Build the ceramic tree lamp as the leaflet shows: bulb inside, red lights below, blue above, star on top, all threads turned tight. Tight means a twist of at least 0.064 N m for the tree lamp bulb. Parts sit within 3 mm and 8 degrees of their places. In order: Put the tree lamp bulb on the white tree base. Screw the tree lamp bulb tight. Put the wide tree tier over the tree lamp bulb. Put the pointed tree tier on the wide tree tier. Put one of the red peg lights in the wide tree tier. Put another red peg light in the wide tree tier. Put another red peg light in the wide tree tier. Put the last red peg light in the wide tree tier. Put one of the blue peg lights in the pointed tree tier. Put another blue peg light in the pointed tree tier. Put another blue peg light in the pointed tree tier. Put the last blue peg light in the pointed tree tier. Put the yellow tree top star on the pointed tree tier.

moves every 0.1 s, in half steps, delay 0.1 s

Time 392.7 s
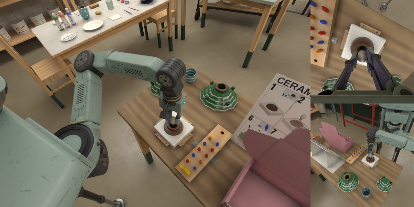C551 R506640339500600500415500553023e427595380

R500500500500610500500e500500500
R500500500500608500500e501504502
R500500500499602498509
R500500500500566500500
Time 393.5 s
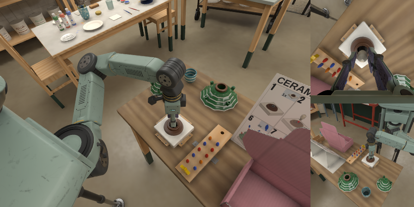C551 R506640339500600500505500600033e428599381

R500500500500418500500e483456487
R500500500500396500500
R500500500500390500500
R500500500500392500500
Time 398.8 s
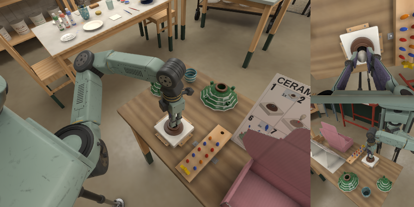C551 R506640339500600500537500407024e427595380

R499500498500610500500e496492498
R500500500500608500500e498502501
R500500500498608501500e498500501
R500500500498608501500e501504502
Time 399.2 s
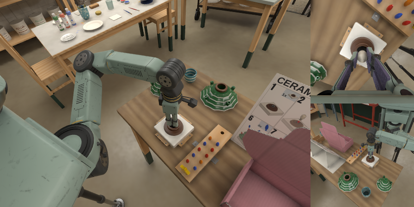C551 R506640339500600500461500408023e427595380

R498500501500608500500e497500500
R498500501500610500500e501506502
R498500501500610500500e500500500
R500500500500608500500e501504502
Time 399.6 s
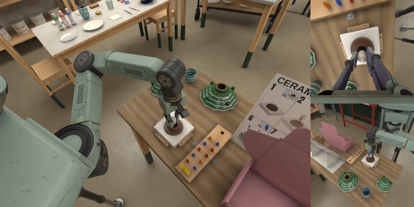C551 R506640339500600500408500461023e427595380

R500500500500606500500e497496500
R500500500500606500500e496492498
R500500500500608500500e500498500
R500500500500610500500e500498500
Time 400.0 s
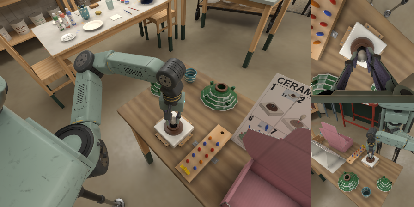C551 R506640339500600500406500535023e427595380

R500500500500608500500e503502500
R500500500499608498500e496496498
R500500500499610498500e500504500
R500500500500602500509
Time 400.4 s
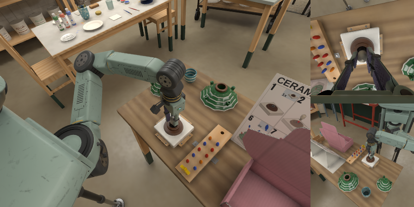C551 R506640339500600500449500586023e427595380

R500500500500566500500
R501500502500528500500
R500500500
R500500500500492500500
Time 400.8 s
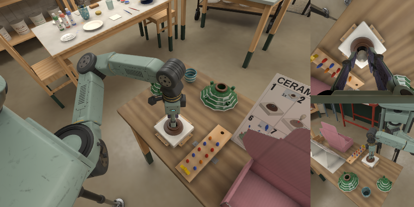C551 R506640339500600500505500600033e428598381

R500500500500456500500
R500500500500418500500e486458488
R500500500500396500500
R500500500500390500500
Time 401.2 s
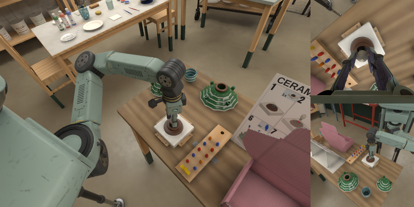C551 R506640339500600500477500597033e426594380

R500500500500392500500
R500498500500392500500e492472489
R500498500500392500500e494488495
R500500500500390500500e498504501
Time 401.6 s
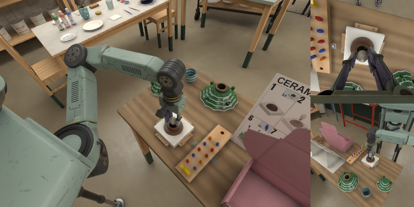C551 R506640339500600500421500562033e424585376

R500500500500392500500e500508503
R500500500500392500500e498502501
R500500500500392500500e499498498
R500500500500392500500e498494497
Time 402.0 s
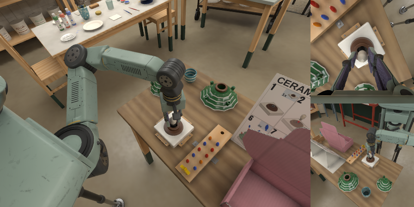C551 R506640339500600500402500479033e424585376

R500500500500392500500e501506502
R500500500500392500500e501502502
R500500500500392500500e502506503
R500500500500392500500e499496498
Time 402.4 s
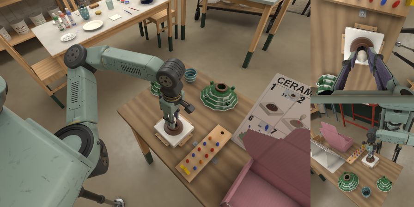C551 R506640339500600500444500417033e424586376

R500500500500394500500e499498498
R500500500501392502500e503500500
R500500500500392500500e502500499
R500500500500392500500e500506503
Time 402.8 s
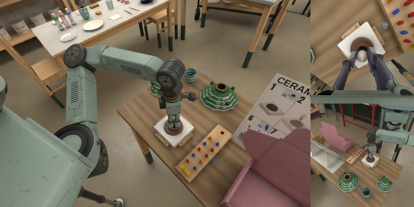C551 R506640339500600500518500402033e424585376

R500500500500392500500e498494497
R500500500500392500500e503502500
R500500500500390500500e500500500
R500500500500392500500e501504502
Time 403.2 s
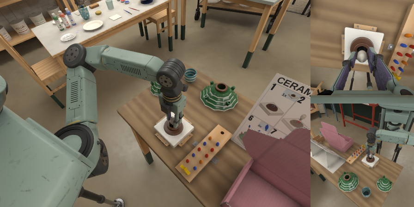C551 R506640339500600500581500442033e423585376

R500502500500390503500e499492498
R500500500498394501500e502498499
R500500500500394500500
R500500500500398500500e493478490
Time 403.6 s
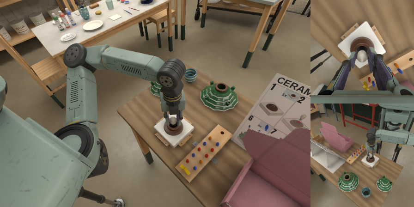C551 R506640339500600500599500514033e424585376

R500498500500436500500
R500500500500474500500e501504502
hold
R500500500500500500488
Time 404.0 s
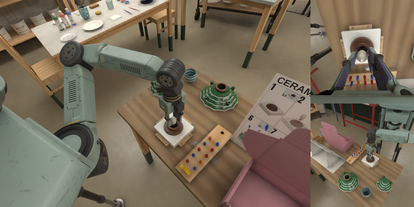C551 R506640339500600500581500559033e423582375

hold
hold
hold
hold
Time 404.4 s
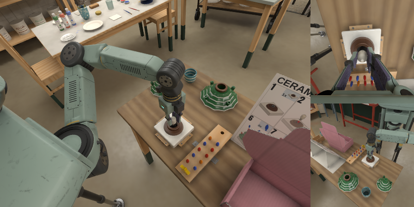C551 R506640339500600500581500559024e423582375

hold
R502500499500542500500
R502500499500586500500
R500500500500608500500
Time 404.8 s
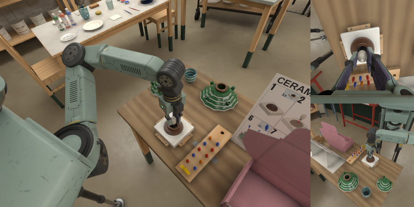C551 R506640339500600500591500543024e423583375

R500500500499608498500e515560521
R500500500499608498500
R502500499500608500500e509524509
R502500499500606500500e505510504
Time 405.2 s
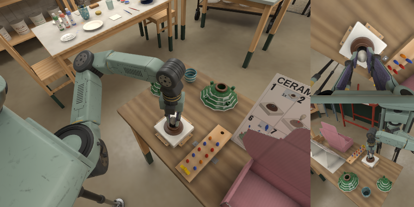C551 R506640339500600500595500467024e426595380

R502500499499608498500e497498500
R500500500499610498500e503508500
R499500498500608500500e499496498
R500500500500608500500e499496498
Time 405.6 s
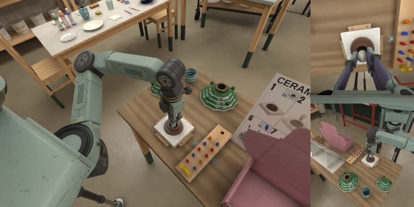C551 R506640339500600500554500416023e427595380

R500500500500608500500e496492498
R500500500499610498500e500504500
R499500498500608500500e500500500
R499500498500606500500e501504502
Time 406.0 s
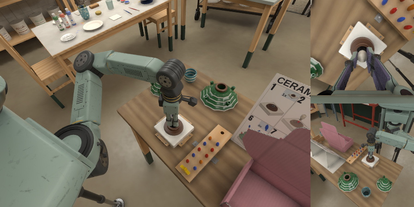C551 R506641339500600500479500402023e426595380

R499500498498608501500e500498500
R500500500498610501500e501504502
R500500500500608500500e499496498
R500500500500608500500e501504502
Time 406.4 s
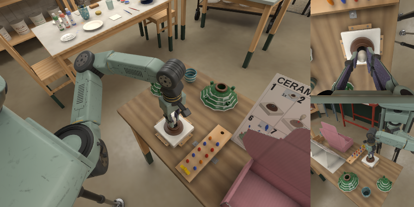C551 R506641339500600500417500444023e427595380

R500500500500608500500e500498500
R500500500500608500500e501504502
R500500500500608500500e500500500
R500500500500606500500e501504502
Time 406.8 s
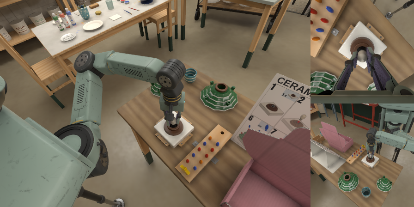C551 R506641339500600500402500518023e427595380

R500500500500608500500e497496500
R500500500500608500500e500500500
R500500500500610500500e497498500
R500500500499610498500
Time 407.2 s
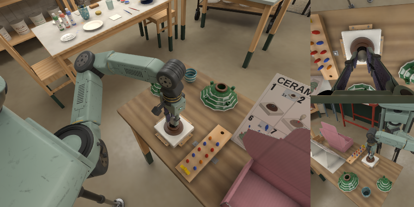C551 R506641339500600500449500586024e427595380

R500500500500602500500e511532509
R500500500500568500500
R500500500500528500500
hold
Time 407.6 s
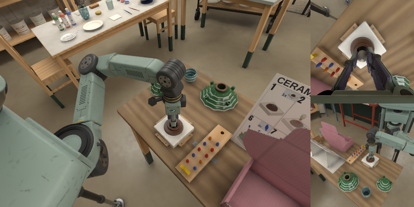C551 R506641339500600500504500600024e428600381

hold
R500502500500500500512
hold
hold
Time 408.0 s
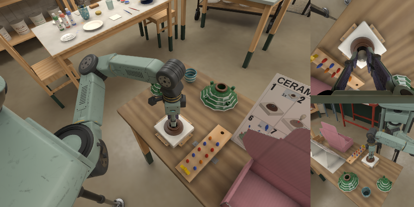C551 R506641339500600500505500600025e428600381

hold
hold
hold
R500498500
R500494500
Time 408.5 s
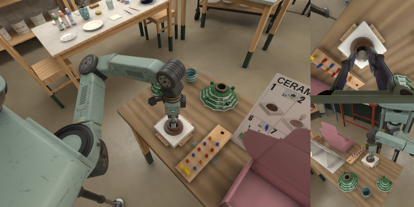C551 R506641339500600500505500600036e428600381

R500486500
R500478500
R500470500
R500466500
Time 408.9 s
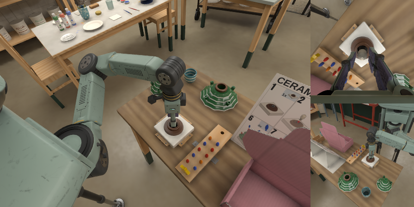C551 R506638339500600500505500600036e429599381

R501466502501500502539
R511466509500494500500
R528468519500486500500
R554478538500480500500
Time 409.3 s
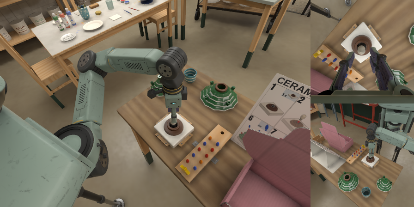C551 R507630340500600500502500600047e430595380

R578490555500480500500e548480495
R590498564500480500500
R592500567500482500500
R593504569502482499500
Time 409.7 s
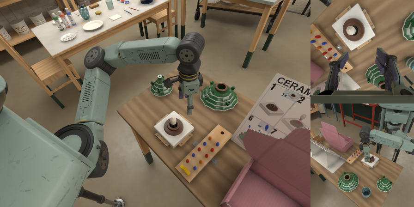C551 R523628351499600499488501599075e439592379

R595506567502480499500
R591506565503480498500
R595506567503480498500
R595508567503480498500
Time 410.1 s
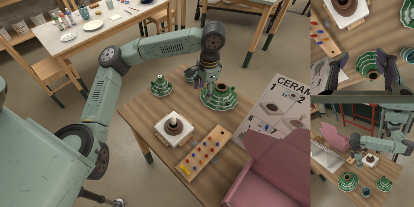C551 R542629364499600499475501597075e454591377

R594508566502480499500
R585508560502482499500
R577512556503482498500
R555518539503482498500
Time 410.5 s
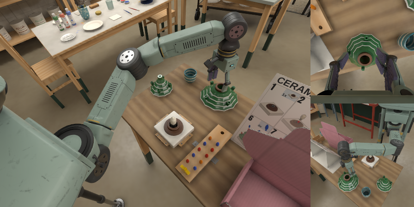C551 R560630377499600498462501592075e471592371

R532524524503482498500
R514516510503488498500
R503508505
hold
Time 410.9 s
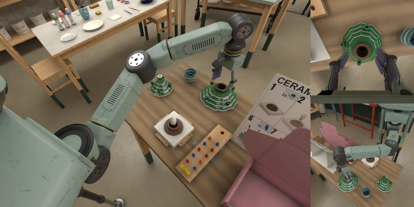C551 R566634381500600500453500588075e479594368

hold
R500512500
R499524498
R499530498
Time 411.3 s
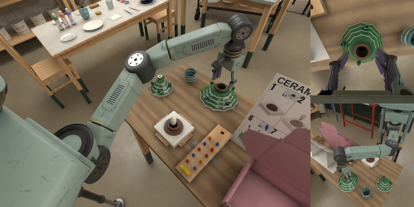C551 R566635382500600500453500588075e479594368

R502526499
R502520499
R500514500
R498508501
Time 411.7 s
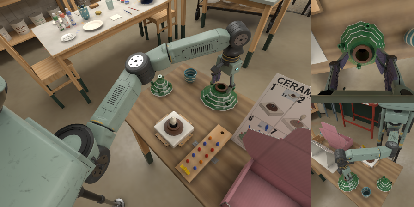C551 R566640381500600500453500588075e478597370

R500504500
R500502500
hold
R500500500500498500473
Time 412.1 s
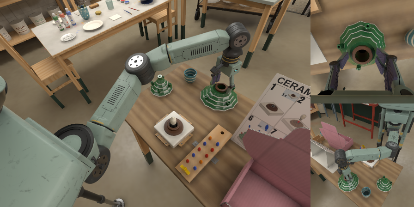C551 R566641381500600500453500588075e478597370

hold
R500502500
hold
hold
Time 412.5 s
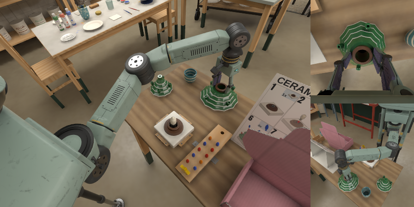C551 R566641381500600500452500588056e478597370

hold
hold
R500500500500500500492
hold
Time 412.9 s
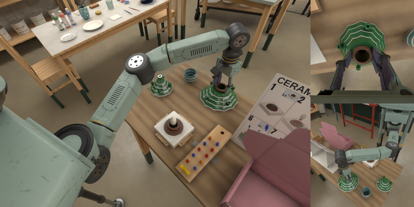C551 R566641381500600500452500588055e478597370

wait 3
R500494500
R500488500
R500480500
R499472498500502500500
R496464498500506500500
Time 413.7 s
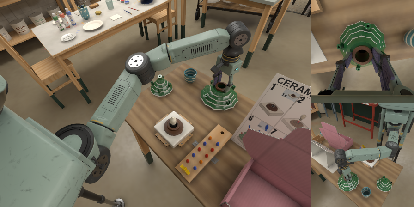C551 R566640382500600500452500588055e478597370

R490450493500510500500
R469440478500510500500
R447434460500510500500
R428436451500512500500
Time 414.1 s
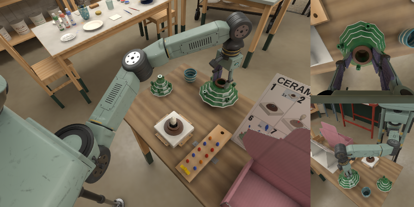C551 R562630378500600500458500591055e476593369

R423444447500512500500
R419450442498512501500
R415454440498512501500
R415458440498512501500
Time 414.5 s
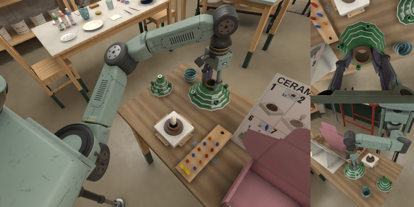C551 R548621369501600501464500593055e462587373

R415462440498510501500
R414466438498510501500
R411468438498512501500
R411474438498512501500
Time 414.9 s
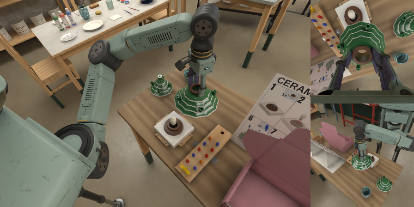C551 R531613356501600500472500596055e448583375

R410480436498512501500e437492501
R417490442500512500500e441496500
R427500449500512500500e451504500
R449514463498512501500e469514505
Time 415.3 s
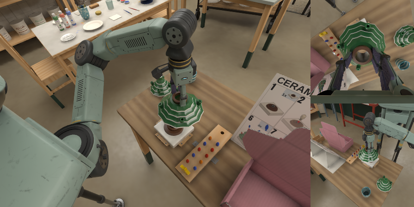C551 R511610343501600501481499598055e435582376

R473522480498510501500e485518506
R491516491498506501500e496512505
Re498504501
hold
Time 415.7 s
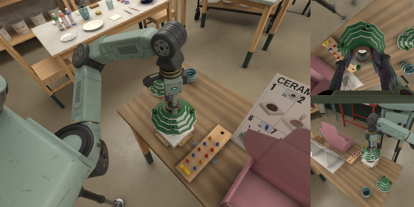C551 R506614339501600500487500599055e430585377

hold
R498514501
R498534501
R499546498
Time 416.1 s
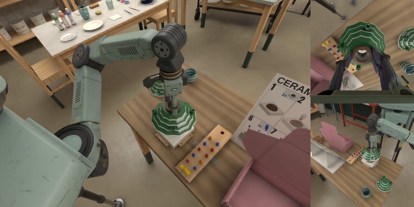C551 R506616339501600500487500599055e430586377

R500546497e487506502
R500542500e478486493
R498534501e481488494
R500524500e492500499
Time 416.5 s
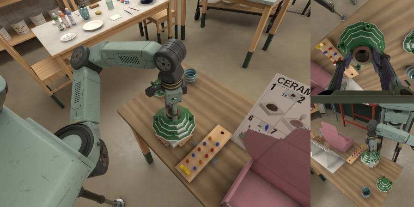C551 R506626339500600500487500599055e427588378

R500516500500502500500e497506502
R500510500
R500508500
R500506500
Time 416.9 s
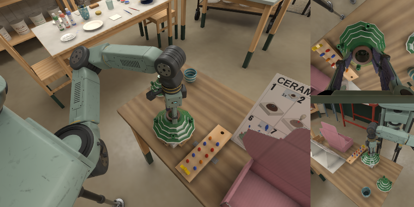C551 R506630339500600500488500599055e426588378

R499504498
R499502498
R500498500
hold
hold
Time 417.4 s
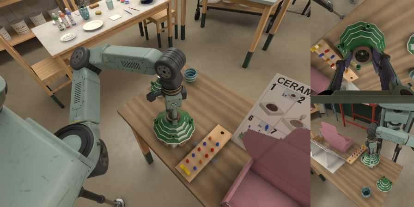C551 R506632339500600500488500599055e426589378

R500502500500500500511
hold
hold
hold
hold
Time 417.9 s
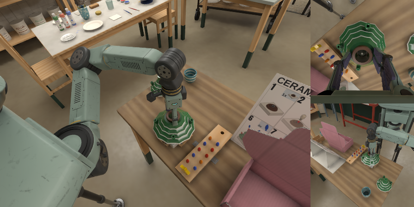C551 R506632339500600500488500599066e426589378

hold
R500496500
R500490500
R500482500
R500474500
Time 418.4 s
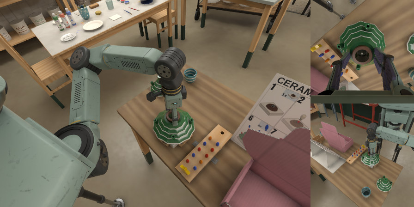C551 R506631339500600500488500599066e426589378

R497468507500494500476
R496466518498486501500
R493474542500480500500
R488486573500478500500
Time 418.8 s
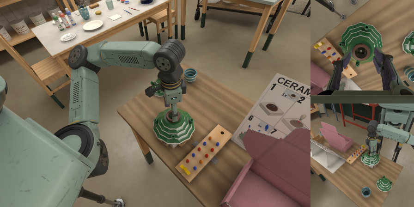C551 R505626340500600500485500599063e426586377

R483498596500478500500e458510496
R482504602500478500500e458512496
R482506602501478502500
R480508603501478502500
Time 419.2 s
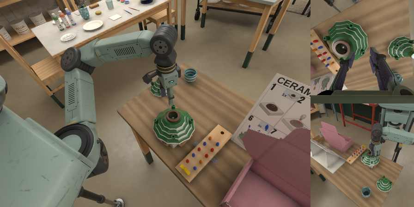C551 R503623355500600499470501595042e417588376

R482510606502478499500
R481510604502478499500
R481510604503478500500
R481512604501478502500
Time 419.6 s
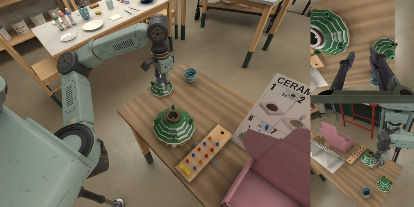C551 R499625379501600499454501589042e412592376

R484514598501478502500e497488495
R486514586503478500500e496474491
R488514570503478500500e497478492
R493520542502478499500
